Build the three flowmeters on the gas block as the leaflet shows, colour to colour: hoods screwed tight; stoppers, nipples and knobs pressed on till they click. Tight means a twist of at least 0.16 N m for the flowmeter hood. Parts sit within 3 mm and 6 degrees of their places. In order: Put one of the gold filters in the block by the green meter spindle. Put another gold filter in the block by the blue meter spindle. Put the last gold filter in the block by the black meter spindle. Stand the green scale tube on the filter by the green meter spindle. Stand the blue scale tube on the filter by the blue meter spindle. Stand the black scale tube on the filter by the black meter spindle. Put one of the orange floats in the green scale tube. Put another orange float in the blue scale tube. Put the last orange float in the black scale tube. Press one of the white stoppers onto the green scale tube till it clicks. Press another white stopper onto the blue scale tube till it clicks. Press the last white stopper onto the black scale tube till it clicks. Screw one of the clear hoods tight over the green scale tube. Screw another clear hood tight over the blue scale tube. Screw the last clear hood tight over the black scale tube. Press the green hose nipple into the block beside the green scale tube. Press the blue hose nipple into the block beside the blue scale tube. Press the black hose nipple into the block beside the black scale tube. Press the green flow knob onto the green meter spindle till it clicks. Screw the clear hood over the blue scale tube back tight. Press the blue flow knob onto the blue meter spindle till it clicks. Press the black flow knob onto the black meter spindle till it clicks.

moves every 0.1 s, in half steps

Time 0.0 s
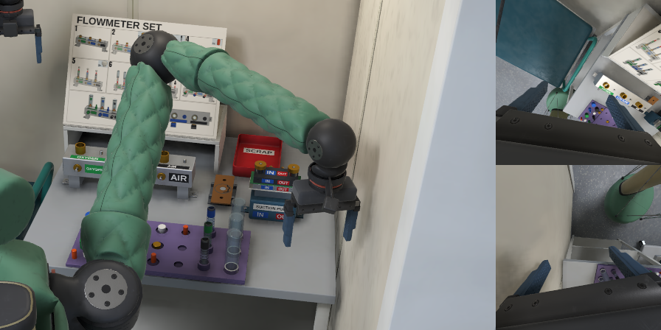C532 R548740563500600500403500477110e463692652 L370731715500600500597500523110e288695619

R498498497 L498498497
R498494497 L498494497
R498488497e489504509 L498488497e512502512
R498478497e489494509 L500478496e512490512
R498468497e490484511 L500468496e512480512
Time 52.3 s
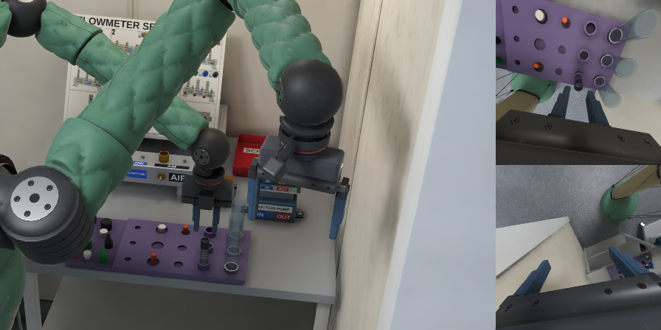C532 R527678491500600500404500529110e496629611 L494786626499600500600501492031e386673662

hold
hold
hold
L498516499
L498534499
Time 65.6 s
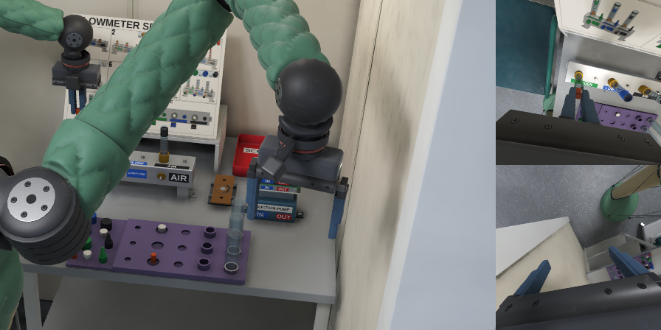C532 R526678491500600500404500529110e497630610 L409762710500600500600500492011e292665682

L498508499
L496506498
hold
hold
hold
L498504499500500500495
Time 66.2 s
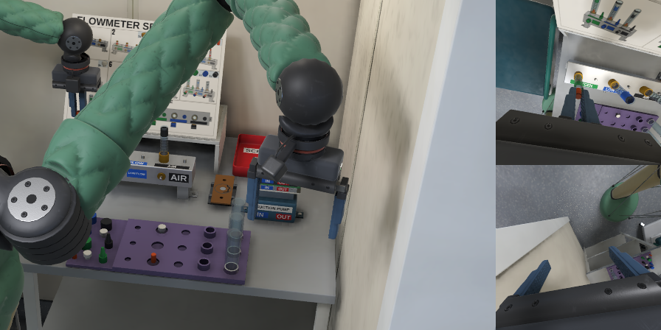C532 R526678491500600500404500529110e497630610 L409764710500600500600500492011e292666682

L498510499
L496508498
L496502498500500500511
hold
hold
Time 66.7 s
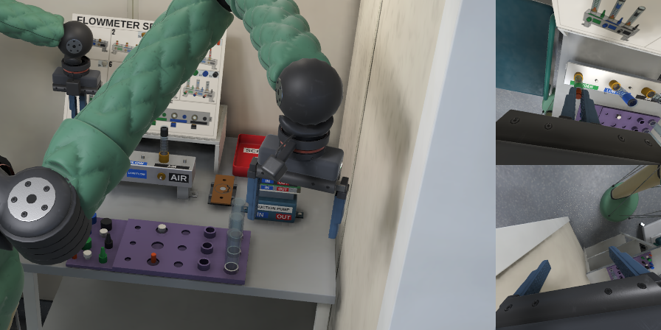C532 R526678491500600500404500529110e497630610 L409766710500600500600500492011e292668682

hold
L499494497
L503482490
L513472477
L532480449e538488502
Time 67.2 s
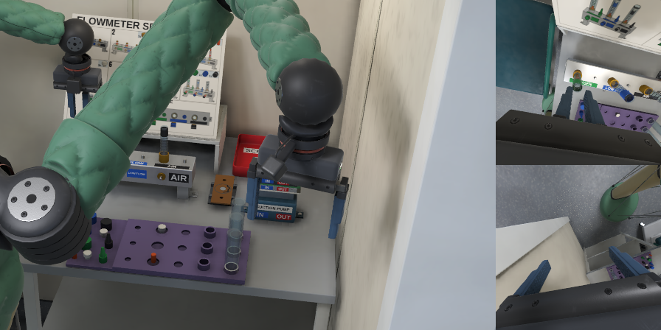C532 R526678491500600500404500529110e497630610 L410763708500600500600500492022e293666682

L551494423e557490504
L559508414e567500507
L559516414e569508508
L557520413
L554522413
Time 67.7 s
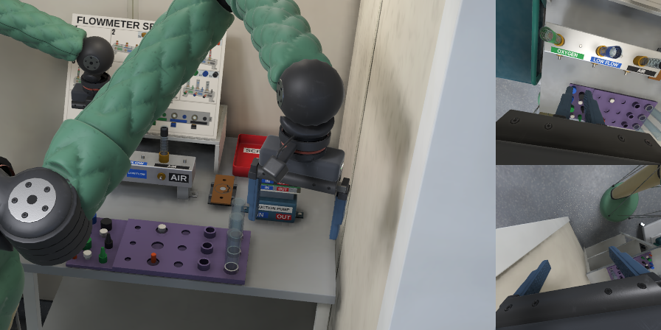C532 R527678491500600500404500529110e497630610 L424765688500600500600500492022e308663682

L553526415
L557532413e585518503
L556536414e587518500
L555538416e585522499
L552542421
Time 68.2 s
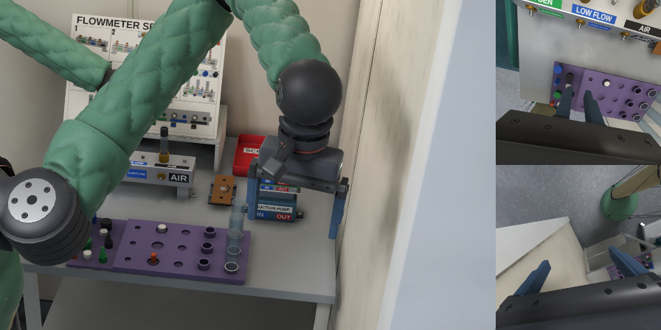C532 R526678491500600500404500529110e497630610 L439774666500600500600500492022e328666682

L551546423
L550550422
L550552422e587544491
L550552422e590542486
L549550427e584544484
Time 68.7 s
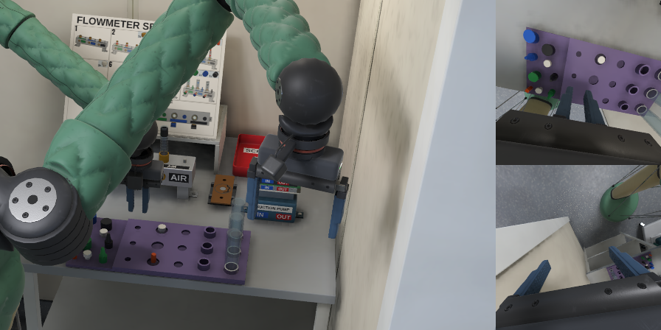C532 R526678491500600500404500529110e497630610 L455789643500600500600500492022e350674680

L545552431e580548482
L536550442e571548482
L524542461
L511530481
L502516492
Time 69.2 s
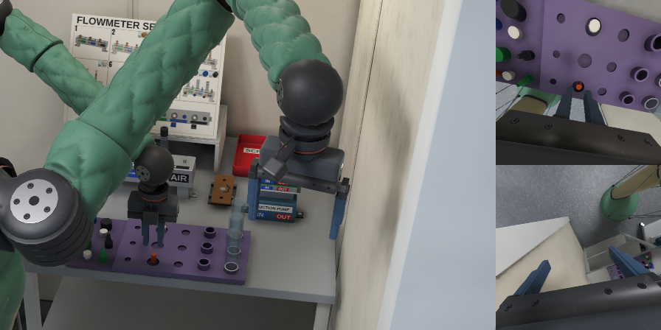C532 R527678491500600500404500528110e496630611 L464801631500600500600500492022e365683676

L497504496
hold
hold
L499518497
L499538497
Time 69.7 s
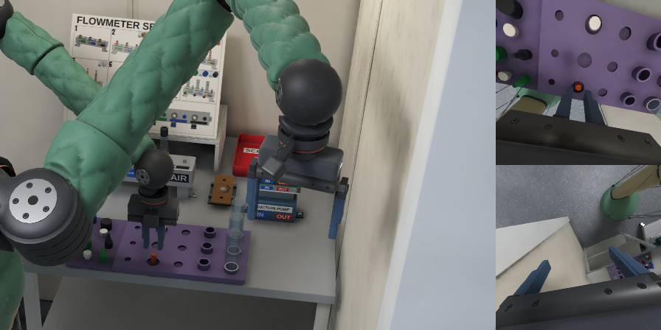C532 R526678491500600500404500529110e497630610 L464804630500600500600500492022e365685676

L498540499
L497528501e510526499
L496514498e511516497
hold
hold
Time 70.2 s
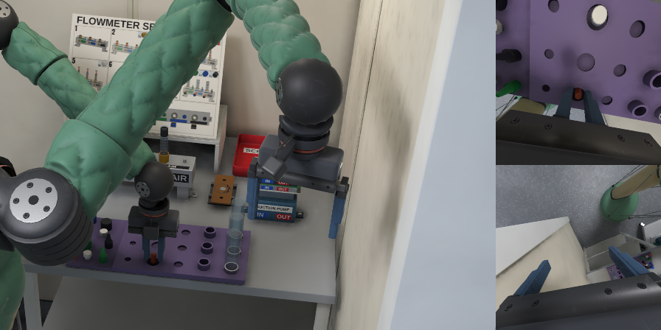C532 R526678491500600500404500529110e496630610 L464811630500600500600500492022e367689676

L498498499500500500496
hold
L498498499500500500496
hold
L496496498500500500496
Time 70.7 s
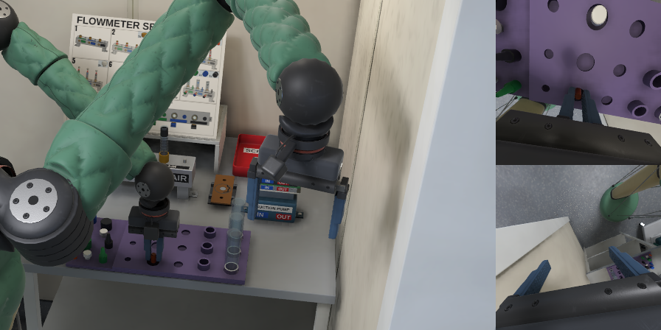C532 R526678491500600500404500529110e496630611 L464811630500600500600500492015e367689676

hold
L496496498500500500497
hold
hold
L498498499
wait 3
L496474503
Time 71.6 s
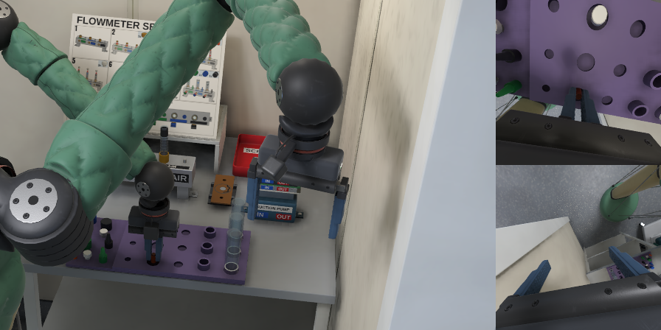C532 R526678491500600500404500529110e496630610 L464811630500600500600500491011e367689676

L492452511
L483432534e465466510
L476426555e448462515
L469424577e439462516
L466434582
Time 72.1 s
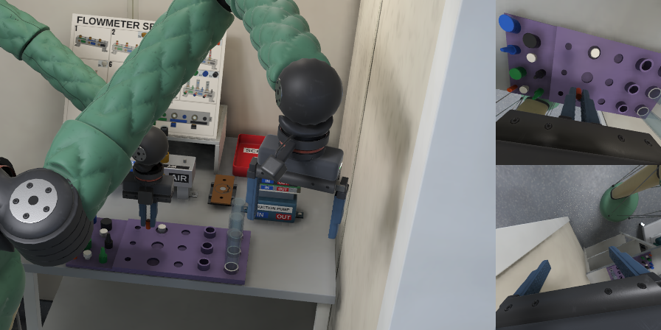C532 R526678491500600500404500529110e496630611 L459794644500600500600500491011e356678679

L466440586
L466444586
L464444590e441484511
L465444588e445484509
L464442590e448488508
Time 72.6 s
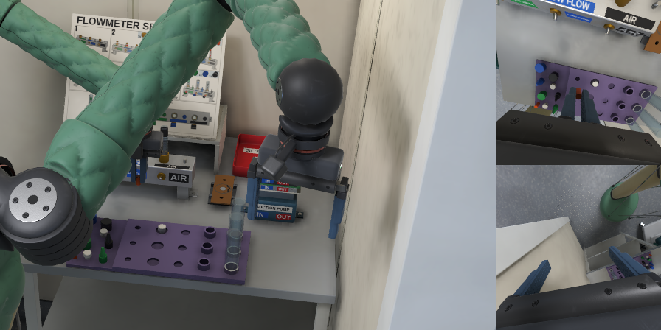C532 R526678491500600500404500529110e497630610 L451779668500600500600500491011e338671682

L463444592e451494507
L464446587e456496505
L464446587e460496503
L464444590e462496502
L465446588e471500502
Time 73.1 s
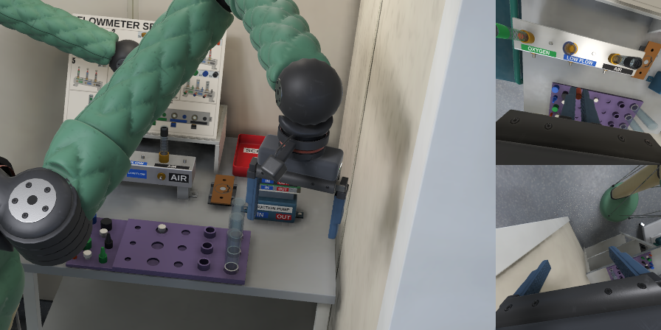C532 R526678491500600500404500529110e497630610 L443767690500600500600500491011e324667683

L466448586e476502503
L467460577e480506503
L476484555
L486504529
L493508512
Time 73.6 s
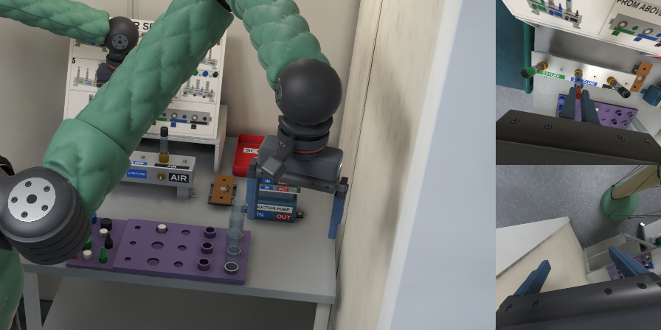C532 R526678491500600500404500529110e497630610 L436760708500600500600500491011e317667683

L496502503
hold
hold
L497502496501498498500
L497508496
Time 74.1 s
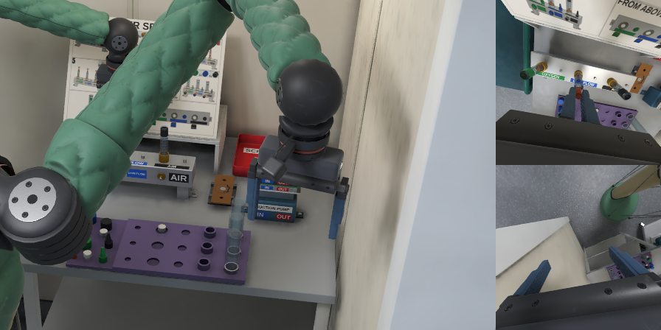C532 R526678491500600500404500529110e497630610 L436761708500600500600500492011e317667684

L496510498
L498508499
L498506499
L498504499
hold
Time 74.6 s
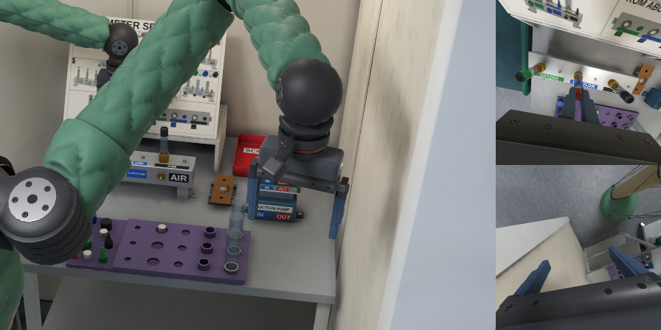C532 R527678491500600500404500529110e497630610 L437764708500600500600500492011e317669684

hold
hold
L497502496501500498495
L497508496
L498508499
L498504499500500500511
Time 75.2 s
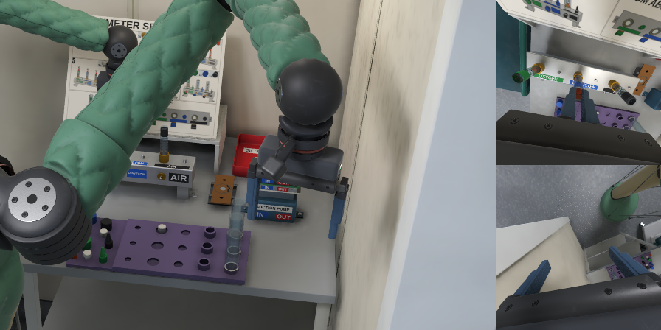C532 R526678491500600500404500529110e497630610 L437766708501600500600499492011e317670684

hold
hold
L496496498
L496494495500502500500
L494482485500504500500
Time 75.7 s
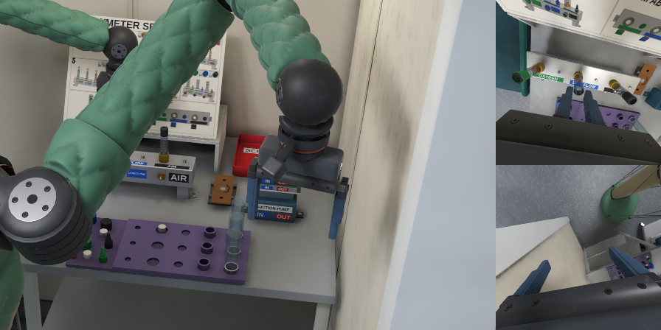C532 R526678491500600500404500529110e497630610 L436766707501600500600499491022e317670684

L491470467500510500500e502488496
L482480433500518500500e493486496
L476502402500528500500e487496499
L471518391500532500500e490504501
L472526389500532500500e492508502
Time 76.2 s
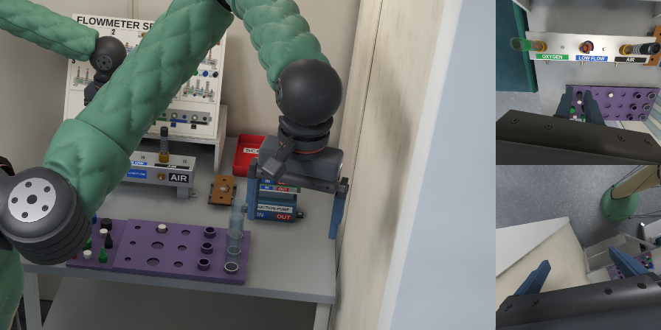C532 R526678491500600500404500529110e497630610 L431765686501600501595500470022e312665683

L473534392500530500500e500518504
L473540392499530502500e506522506
L473546396499530502500e512526507
L474552397500530500500e517528507
L475558400498528499500e523534508
